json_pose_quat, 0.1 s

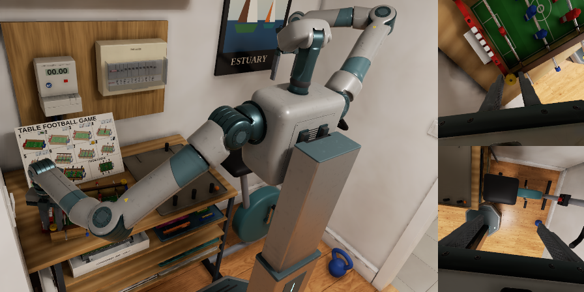R 462 -386 1377, 0 0 -100, 0 -100 0, 128. L 419 705 921, 1 -1 -100, -55 -83 0, 35. Base. Camera -569 806 1903, 65 -54 -53, -57 -81 14
{"right": {"position": [0.462, -0.386, 1.377], "rotation": [0.000, -1.000, 0.000, 0.001], "gripper": 0.128}, "left": {"position": [0.419, 0.705, 0.921], "rotation": [0.002, 0.957, -0.289, 0.005], "gripper": 0.035}, "base": [0.000, 0.000, 0.000]}

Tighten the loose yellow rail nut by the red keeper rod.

{"right": {"position": [0.461, -0.386, 1.377], "rotation": [0.001, -1.000, 0.000, 0.001]}, "left": {"rotation": [0.001, 0.976, -0.219, 0.004]}}
